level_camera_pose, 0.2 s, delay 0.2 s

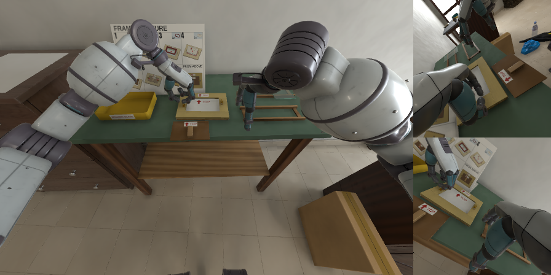R 134 324 386, -1 100 0, -3 0 100, 110, tips 21 -7 154, 30 123 155, 6 123 154. L -112 368 508, -10 100 1, -100 -10 2, 0, tips 24 -44 133, 27 -70 136, 9 -54 93. Base. Camera 415, 0 77 64, 100 0 0
R533581346499600500497500600110t500500500i500500500m500500500 L472592377490600501400490502000t500500500i500500500m500500500 B500500500

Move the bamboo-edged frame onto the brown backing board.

R533581347499600500497500600110 L472594383498600501400498501022t500517500i498481500
